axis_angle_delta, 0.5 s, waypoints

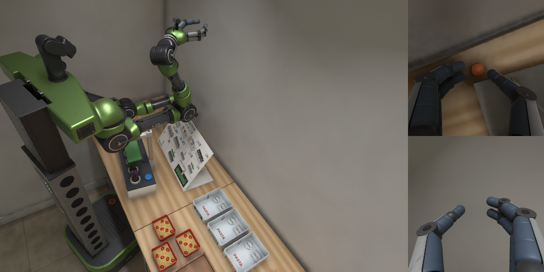R 561 -246 798, 94 -25 22, -22 -97 -13, 37, tips 0 -28 146, 12 26 147, -12 26 147. L 672 -144 39, 19 -18 -96, -69 -73 0, 38, tips 0 28 145, 12 -27 146, -12 -27 147. Base. Camera -267 -921 1221, 58 40 -71, 65 -75 11

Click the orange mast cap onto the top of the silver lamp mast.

right position: 0.0 0.0 0.0; gripper: 3.7; thumb: 0.0 -0.1 0.0; index: 0.0 0.0 0.0; middle: 0.0 0.0 0.0
left position: -0.1 -0.6 -2.0; rotation: -0.53 -0.81 -0.27 0.2; gripper: 3.8; thumb: 0.0 0.0 0.0; index: 0.0 0.0 0.0; middle: 0.0 0.0 0.0
base: 0.0 0.0 0.0
